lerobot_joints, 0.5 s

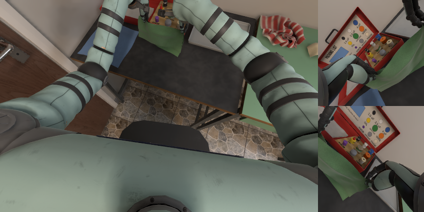R joints 69 18 -48 79 60 -113 106, 597 -21 131, 0 0 -100, 97 -23 0, 0, tips 14 38 103, 19 47 104, 3 42 103. L joints 52 14 -6 81 49 -102 38, 636 153 132, 0 0 -100, -97 23 0, 0, tips 10 -38 103, 19 -43 106, 4 -53 104. Torso joints 252. Base. Head 8 66. Camera 110 9 548, 29 6 -95, 14 -99 -2
{"right_j1.pos": 68.6, "right_j2.pos": 17.9, "right_j3.pos": -47.6, "right_j4.pos": 78.9, "right_j5.pos": 59.6, "right_j6.pos": -113.0, "right_j7.pos": 106.4, "right_grip.pos": 0, "right_thumb_x.pos": 14.4, "right_thumb_y.pos": 37.7, "right_thumb_z.pos": 102.9, "right_index_x.pos": 19.1, "right_index_y.pos": 47.3, "right_index_z.pos": 103.9, "right_middle_x.pos": 3.1, "right_middle_y.pos": 42.1, "right_middle_z.pos": 102.8, "left_j1.pos": 52.0, "left_j2.pos": 14.3, "left_j3.pos": -6.0, "left_j4.pos": 80.6, "left_j5.pos": 49.4, "left_j6.pos": -102.0, "left_j7.pos": 38.4, "left_grip.pos": 0, "left_thumb_x.pos": 9.6, "left_thumb_y.pos": -38.4, "left_thumb_z.pos": 103.0, "left_index_x.pos": 18.6, "left_index_y.pos": -43.1, "left_index_z.pos": 105.8, "left_middle_x.pos": 3.8, "left_middle_y.pos": -53.4, "left_middle_z.pos": 104.2, "t1.pos": 252.1, "forward.pos": 0.0, "left.pos": 0.0, "turn_left.pos": 0.0, "pan.pos": 8.0, "tilt.pos": 66.0}

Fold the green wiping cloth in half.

{"right_j1.pos": 69.0, "right_j2.pos": 17.9, "right_j3.pos": -46.9, "right_j4.pos": 79.4, "right_j5.pos": 60.8, "right_j6.pos": -114.8, "right_j7.pos": 106.9, "right_grip.pos": 0, "right_thumb_x.pos": 17.6, "right_thumb_y.pos": 63.4, "right_thumb_z.pos": 87.4, "right_index_x.pos": 16.4, "right_index_y.pos": 30.4, "right_index_z.pos": 95.7, "right_middle_x.pos": 3.9, "right_middle_y.pos": 36.2, "right_middle_z.pos": 99.7, "left_j1.pos": 52.7, "left_j2.pos": 14.3, "left_j3.pos": -5.5, "left_j4.pos": 80.8, "left_j5.pos": 50.1, "left_j6.pos": -103.6, "left_j7.pos": 38.9, "left_grip.pos": 0, "left_thumb_x.pos": 16.7, "left_thumb_y.pos": -65.8, "left_thumb_z.pos": 86.8, "left_index_x.pos": 14.7, "left_index_y.pos": -19.5, "left_index_z.pos": 92.9, "left_middle_x.pos": 3.7, "left_middle_y.pos": -44.8, "left_middle_z.pos": 100.6, "t1.pos": 252.1, "forward.pos": -0.1, "left.pos": -0.1, "turn_left.pos": 0.0, "pan.pos": 8.0, "tilt.pos": 66.0}
